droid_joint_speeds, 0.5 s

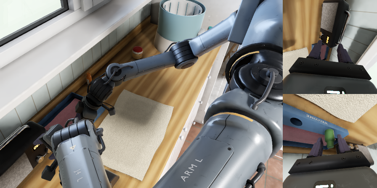R joints 40 -3 -56 58 -33 -49 51, 571 132 68, 40 31 -86, -63 78 -1, 48. L joints 91 79 -118 126 -25 -41 22, 497 348 236, 71 0 -71, 71 0 71, 52. Torso joints 683. Base. Camera 110 598 838, 28 -67 -68, -90 -43 6

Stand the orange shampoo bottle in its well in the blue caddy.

[-0.17, 0.40, 0.23, 0.71, -0.15, -0.28, 0.32, 0.48, 0.00, 0.00, 0.00, 0.00, 0.01, 0.00, 0.00, 0.45, 0.001, 0.000, 0.000, 0.000]
